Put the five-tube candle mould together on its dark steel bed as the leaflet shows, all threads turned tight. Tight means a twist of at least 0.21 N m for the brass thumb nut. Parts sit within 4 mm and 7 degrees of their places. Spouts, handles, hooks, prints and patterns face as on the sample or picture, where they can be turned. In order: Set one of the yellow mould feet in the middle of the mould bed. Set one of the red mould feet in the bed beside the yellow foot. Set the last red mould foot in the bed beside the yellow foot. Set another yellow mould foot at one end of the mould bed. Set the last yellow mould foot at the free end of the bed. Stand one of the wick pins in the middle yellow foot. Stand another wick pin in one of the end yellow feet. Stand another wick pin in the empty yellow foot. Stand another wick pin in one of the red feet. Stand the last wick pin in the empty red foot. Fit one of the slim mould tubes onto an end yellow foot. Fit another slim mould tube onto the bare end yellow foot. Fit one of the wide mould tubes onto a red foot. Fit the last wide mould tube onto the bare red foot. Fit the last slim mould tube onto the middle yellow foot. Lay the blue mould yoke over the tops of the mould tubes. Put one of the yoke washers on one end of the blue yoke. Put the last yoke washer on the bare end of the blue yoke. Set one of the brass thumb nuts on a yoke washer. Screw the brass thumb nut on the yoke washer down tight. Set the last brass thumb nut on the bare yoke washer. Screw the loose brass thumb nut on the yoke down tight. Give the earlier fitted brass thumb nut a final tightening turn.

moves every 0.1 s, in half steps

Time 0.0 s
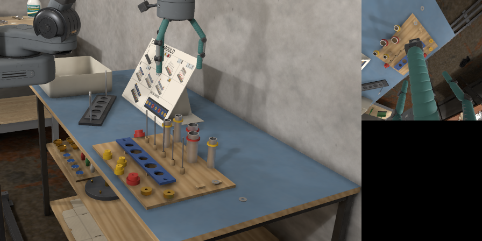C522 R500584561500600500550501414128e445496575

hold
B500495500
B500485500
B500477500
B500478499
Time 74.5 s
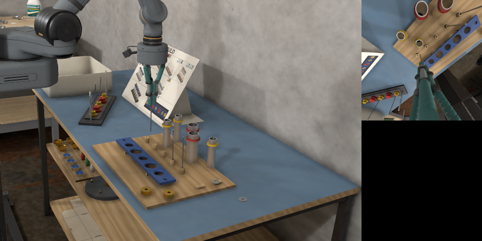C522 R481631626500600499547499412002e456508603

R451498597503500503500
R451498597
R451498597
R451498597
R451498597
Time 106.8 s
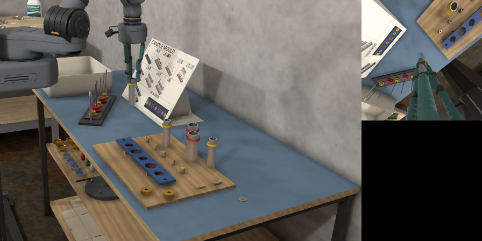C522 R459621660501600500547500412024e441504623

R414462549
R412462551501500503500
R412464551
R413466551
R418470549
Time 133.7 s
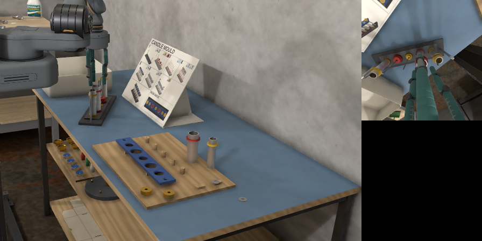C522 R422637695500600501547500412049e423518653

R517452480
R536466461
R557482441
R571492427
R577498420
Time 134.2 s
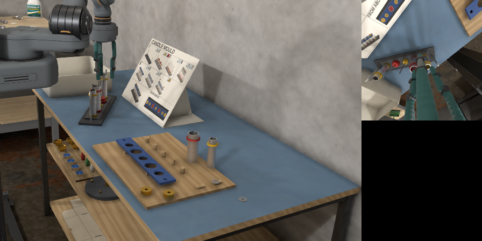C522 R433627683500600501547501412049e429510641

R578502418
R578506418
R577508420
R577508420
R577508420
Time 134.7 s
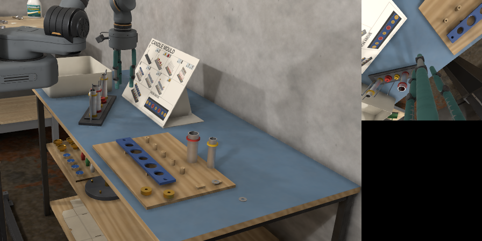C522 R455629661500600501547501412049e441508626

R577508420
R575508420e538508443
R575508420
R576508418498500499500
R579508421
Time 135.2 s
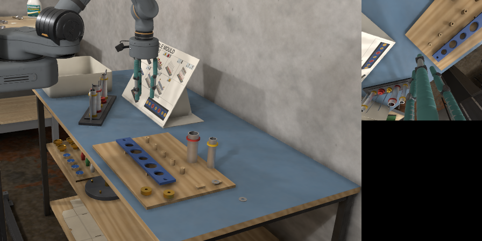C522 R473631641500600501547501412049e452509612

R579508421
R578508418
R576508418
R577508420
R579510421
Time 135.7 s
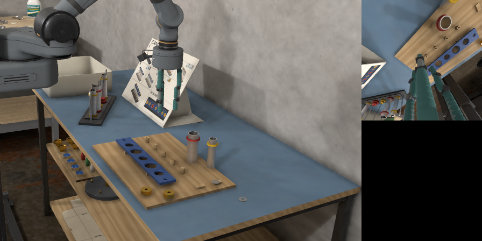C522 R497633617499600501547501412049e464514598

R577510420
R575512421
R570514428
R558516439
R539516460
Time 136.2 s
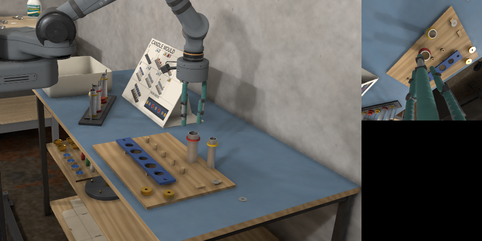C522 R516637598499600501547501412049e475521586

R521512480
R508506494
hold
hold
hold
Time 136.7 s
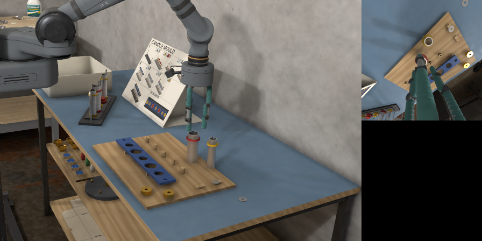C522 R519639595500600501547501412049e477523585

R500508500
R500518500
R502526501
R502530501
R502528501
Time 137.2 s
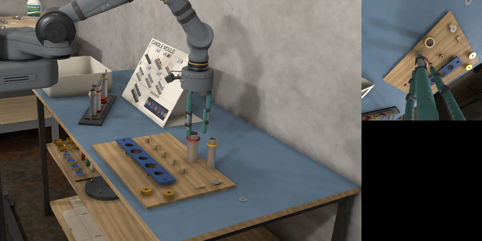C522 R519644595500600500547501412049e479527585

R500520500
R500510500
hold
hold
hold
R500500500498502499480
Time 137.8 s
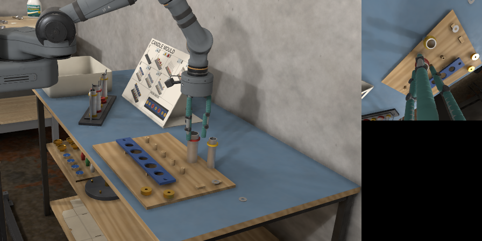C522 R519646595500600501547500412049e480529585

hold
hold
hold
hold
R500498500
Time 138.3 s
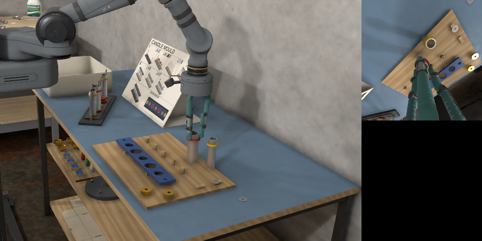C522 R519646595500600500546500411034e480528586

R499488502500498500500
R496478505500498500492
R482466522
R467458544e468466521
R453458565
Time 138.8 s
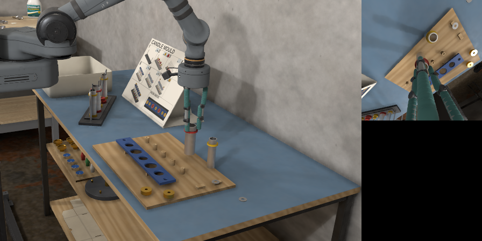C522 R516641598501600500547500412034e475523588

R443462578
R440466585501500503500
R439470587
R437474587
R435474588
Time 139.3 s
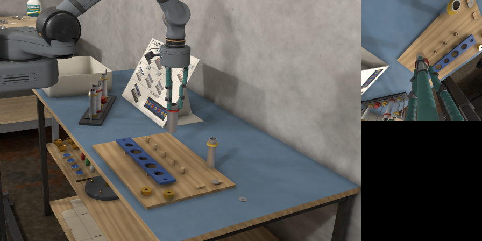C522 R499631622500600500547500412034e464513601

R435474588
R437476587
R437476587
R437476587e461490542
R437474587
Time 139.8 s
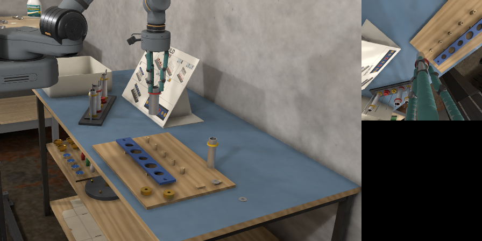C522 R482624646500600500547499412034e453508614

R438474587
R437476587
R437476589
R438476587
R437474587
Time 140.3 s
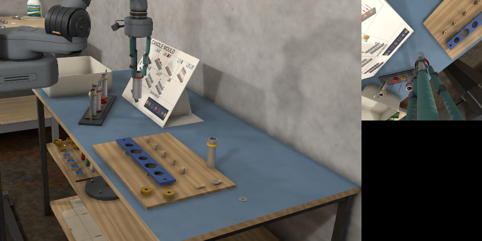C522 R466618667500600500547500412034e444506628

R437474587
R437476587501500503500
R437476587
R437476587
R437476587
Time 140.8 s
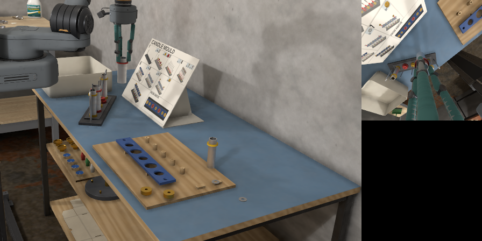C522 R447610693499600499547500412034e435508643

R437476587
R437478589
R437484587
R441490582
R448498573e469528555
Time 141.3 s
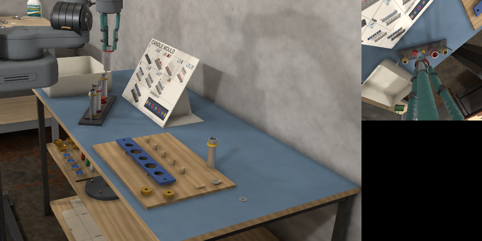C522 R430605716499600499547500412034e425512660

R464508551e479528537
R480514527
R494510511
hold
hold
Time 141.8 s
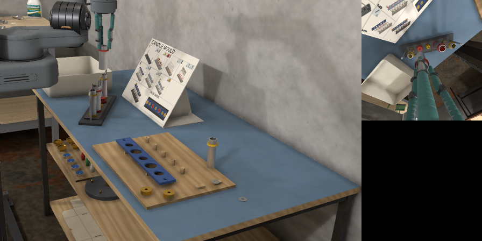C522 R425607724499600500547500412034e422517667

hold
R501512498501500498500
R501528498501500496500
R499544497
R496556499
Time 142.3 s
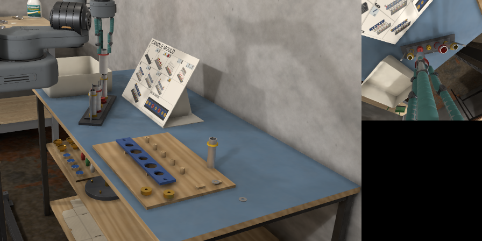C522 R425613723501600500547500412034e422519667

R492572497
R490584499
R492584499
R494576498
R498556499
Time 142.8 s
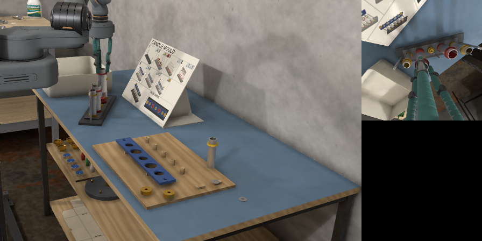C522 R423632723501600500547500412034e422529672

R500536500
R502522501
R500518500
R500516500
R500514500
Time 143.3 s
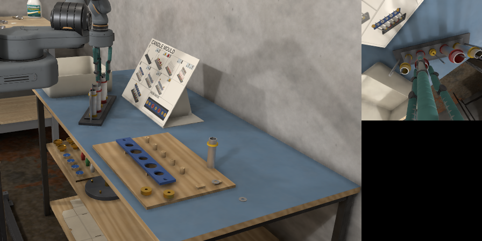C522 R423642723501600500547500412034e422533674

R500508500
hold
hold
R500502500500500500510
hold
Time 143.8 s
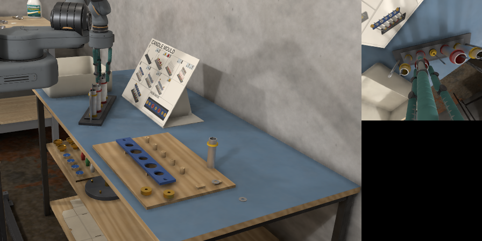C522 R423643723501600500547500412037e422534674

hold
hold
hold
R500498500
R500490500
R500478500
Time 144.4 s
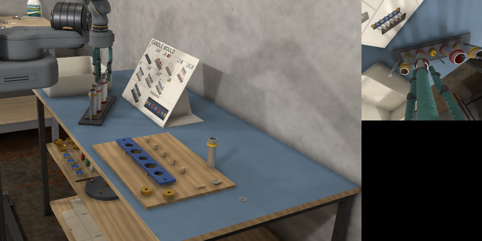C522 R423641723501600501547500412044e422533674

R500462500
R500446500
R507444492
R518454477
R537468453
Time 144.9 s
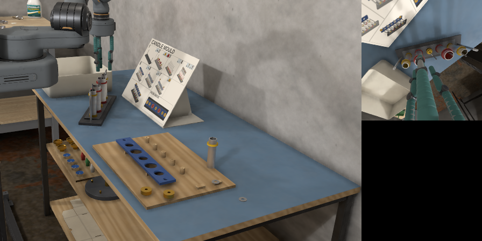C522 R425629719501600501547500412044e423525669

R554480432
R566492416e542478436
R569498411
R569502411
R569504413
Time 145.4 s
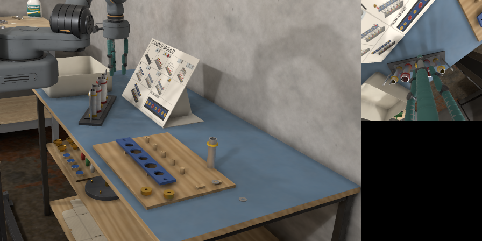C522 R443627697501600501547501412044e433517652

R571506414
R571506412
R571506412
R569508411
R569508413
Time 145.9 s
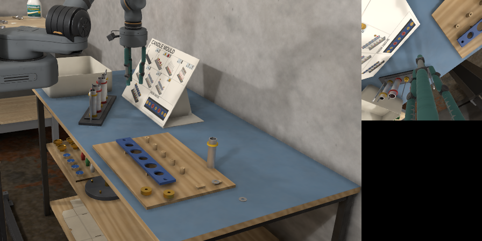C522 R463629673501600501547501412044e444513635

R569506413
R571506412
R571506412
R571506412
R569506413498500499500
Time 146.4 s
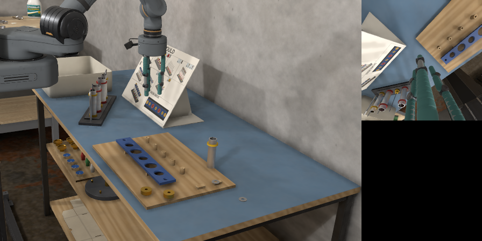C522 R482631650500600501547501412044e455513620

R569508413e537514445
R571508414
R571506412
R571506412498502499500
R569506413
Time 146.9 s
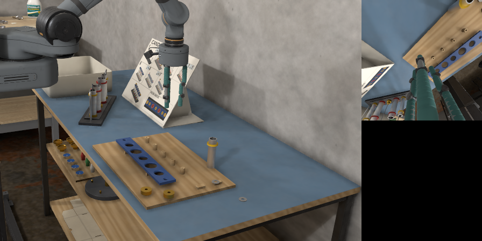C522 R501633626500600500547500412044e465516605

R571506414
R571506412
R569508411
R569508413
R571508414
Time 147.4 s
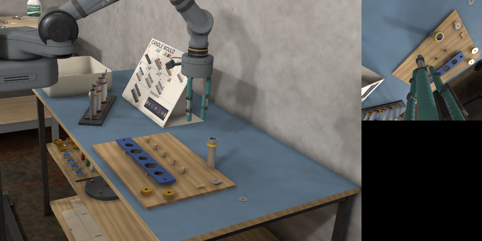C522 R518634605500600500546501411044e476522591

R569510418
R564514422
R550516439
R532514460
R517510480
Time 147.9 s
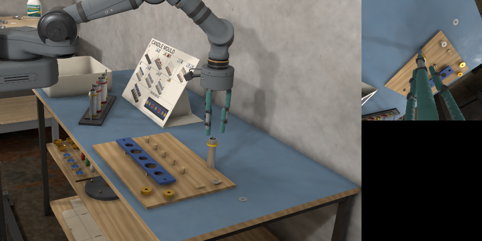C522 R534638586500600501546501411044e484531581

hold
hold
R500500500
hold
R500506500500500500495
R500512500
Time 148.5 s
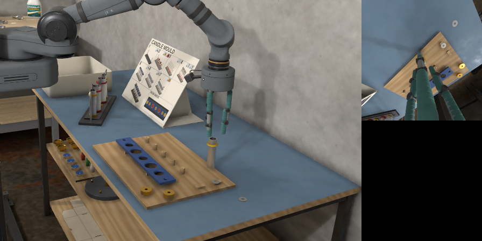C522 R534639586500600500546500411044e484532580

R499520502
R499528502
R499530502
R502526501
R500516500
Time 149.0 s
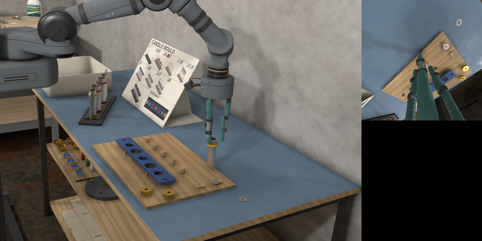C522 R534646586500600500546500411039e486536581

hold
hold
hold
hold
R500500500500500500480
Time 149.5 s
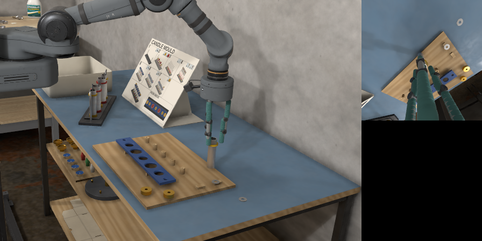C522 R534646586500600500546500411039e486537581

R500500500500502500500
hold
hold
R500500500500498500500
R500498500
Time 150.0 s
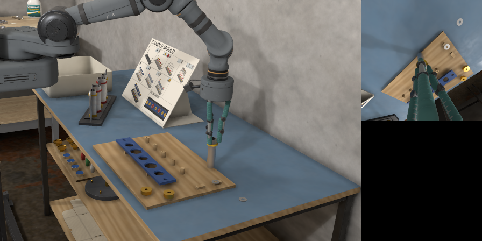C522 R534646586500600500546500411024e486537581

R500490500500498500491
R494478504e490486499
R480466523e479470508
R463458542e470456520
R445458564
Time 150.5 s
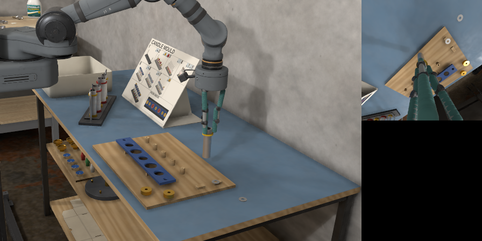C522 R528639592501600500547500412024e482530583

R432464577
R427470581
R427472581
R427474581
R426478583
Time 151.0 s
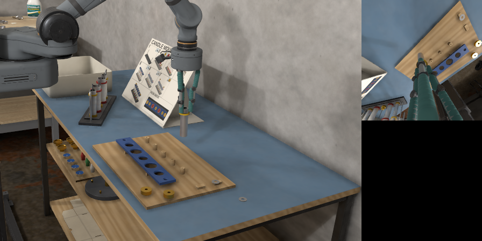C522 R509631614501600500547499412024e470517594

R426478583
R426478583
R428478584
R428478584501500503500
R426478583e456484538
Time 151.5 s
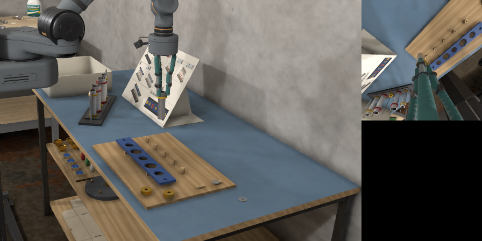C522 R488625637501600500547500412024e458509607

R427478581e456490536
R427476581
R428476584
R426478583
R426478583
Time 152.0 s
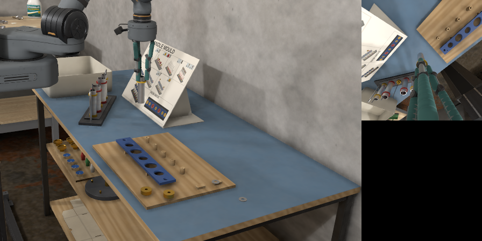C522 R468618659500600500547500412024e446506619

R427478581
R429478582
R428478584
R428476584
R426478583
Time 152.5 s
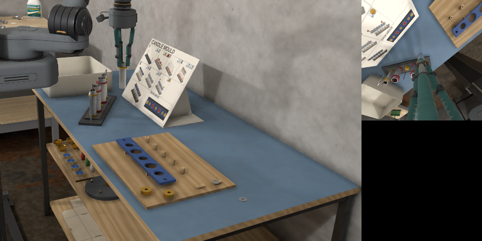C522 R450613679500600500547500412024e436505632

R426478583
R426480583
R429482582
R432484577
R439488568502500501500
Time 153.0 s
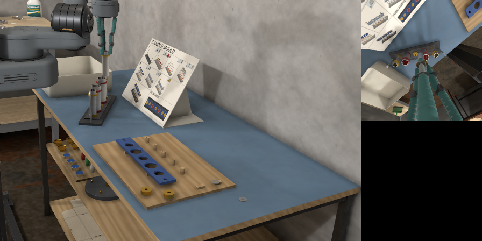C522 R429607703500600499547500412024e426507648

R456498551
R473504531
R489504513
hold
hold
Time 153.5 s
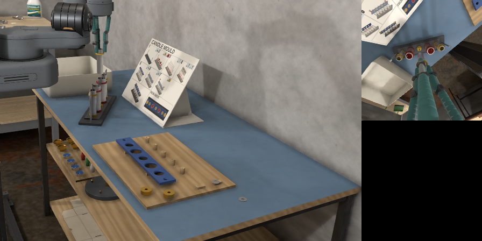C522 R424608708500600500547500412024e423510654

R503512499
R502528501
R499546502
R495558503502500501500e501532509
R491572501e499540515
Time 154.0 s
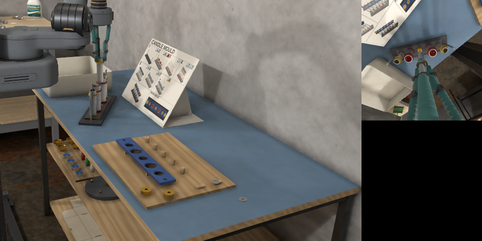C522 R423619709500600500547500412024e423514656

R491582501
R493584502
R497578501
R500556500
R501534498
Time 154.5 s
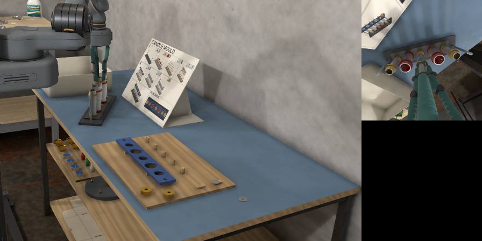C522 R422638709500600501547501412024e423525663

R501522498
R500518500
R499516502
R499514502
R500508500
